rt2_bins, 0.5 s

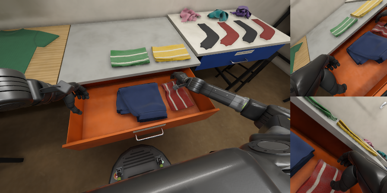R 534 -350 69, 28 2 -96, 96 0 28, 62, tips 15 8 124, 21 86 125, 4 85 126, -12 86 122, -28 91 109. L 377 167 264, -17 -9 -98, -97 19 15, 61, tips 15 -9 124, 21 -85 125, 4 -85 125, -12 -85 121, -28 -87 109. Base. Head -14 52. Camera 124 -19 652, 50 -15 -85, -24 -97 3

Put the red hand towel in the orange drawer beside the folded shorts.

0 106 127 163 127 122 128 90 128 128 128 128 128 128 128 128 128 128 128 128 128 128 128 128 128 128 128 128 128 94 128 128 128 128 128 128 128 128 128 128 128 128 128 128 128 128 128 128 128 128
